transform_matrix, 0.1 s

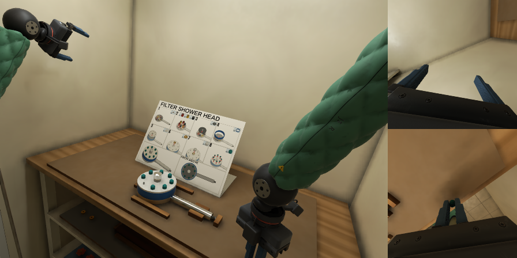R 126 -692 55, 0 0 -100, -85 -53 0, 14. L 663 -45 470, 93 -31 -22, 0 58 -82, 110. Base. Camera -244 -488 486, 95 -6 -32, -2 -99 12
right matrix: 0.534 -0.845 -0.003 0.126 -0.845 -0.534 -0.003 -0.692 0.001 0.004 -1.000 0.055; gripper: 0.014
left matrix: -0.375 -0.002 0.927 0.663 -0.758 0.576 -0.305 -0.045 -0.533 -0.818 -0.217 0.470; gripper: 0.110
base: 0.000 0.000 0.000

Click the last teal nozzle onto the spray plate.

right matrix: 0.556 -0.831 -0.004 0.156 -0.831 -0.556 -0.002 -0.633 -0.001 0.004 -1.000 0.069; gripper: 0.000
left matrix: -0.376 -0.003 0.927 0.664 -0.758 0.576 -0.305 -0.045 -0.533 -0.817 -0.219 0.470
